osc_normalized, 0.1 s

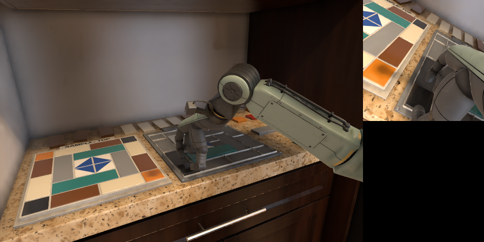R 437 211 28, 1 19 -98, 100 -9 -1, 33, tips 21 20 133, 21 92 134, 8 53 89, -13 48 79. Base. Camera -50 501 341, 82 -47 -32, -50 -86 -3

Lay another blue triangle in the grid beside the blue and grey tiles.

[0.049, -0.066, 0.044, 0.007, 0.007, -0.052, 0.28, 0.003, -0.015, 0.027, 0.000, 0.013, 0.028, 0.000, 0.000, 0.000, 0.000, 0.000, 0.000, 0.000, 0.000, 0.000]
